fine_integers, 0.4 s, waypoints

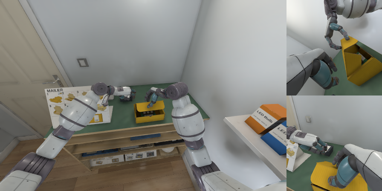R 647 -141 1063, 6 47 -88, 100 -1 7, 45, tips 22 24 153, 30 89 155, 6 89 155. L 750 -20 1040, 41 -33 -85, -1 93 -37, 20, tips 22 -38 153, 30 -78 154, 6 -78 154. Base. Camera 151 -15 1530, 77 -14 -62, -18 -98 0
64666,-14055,106253,-19645,-19819,-5605,4471,2173,2402,15346,2997,8904,15455,596,8924,15461,74995,-1960,103963,-1256,26839,-5046,1978,2150,-3766,15319,3003,-7763,15421,577,-7806,15419,0,0,0

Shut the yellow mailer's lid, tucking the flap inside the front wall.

64658,-14095,106209,-19627,-19813,-5643,4459,2130,2536,15295,2997,9004,15455,596,9036,15462,80184,-8422,99855,367,28779,-2197,1989,2141,-3769,15322,3005,-7765,15420,578,-7809,15416,-4,0,-1
